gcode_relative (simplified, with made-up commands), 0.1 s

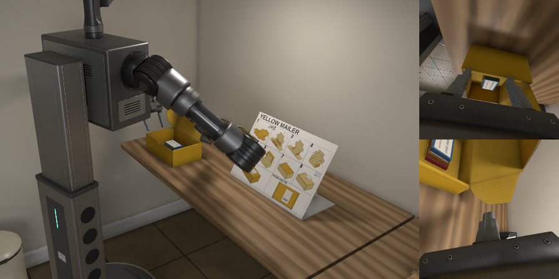R 494 -177 174, 75 42 -52, 55 5 84, 0. L 509 186 102, -14 -50 -85, 96 -27 0, 70. Base. Camera -841 -1187 887, 72 56 -41, 62 -79 3

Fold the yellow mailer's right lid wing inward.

T1 G91 G1 X8.4 Y-5.5 Z1.0 A-2.8 B-1.2 C-0.9 S0.4
T2 G91 G1 X-0.2 Y-1.0 Z-4.9 A0.2 B0.1 C0.2 S69.9
